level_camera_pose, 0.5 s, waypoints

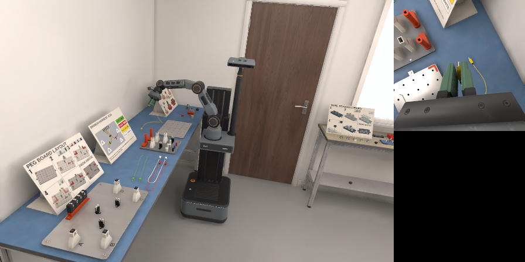R -352 731 2166, -43 77 -48, -85 -16 51, 10. Base. Camera 987, 3 41 91, 100 -7 0
R412683791457577452415484551010 B500500500

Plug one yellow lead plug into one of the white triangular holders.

R424639790422557474451470581000
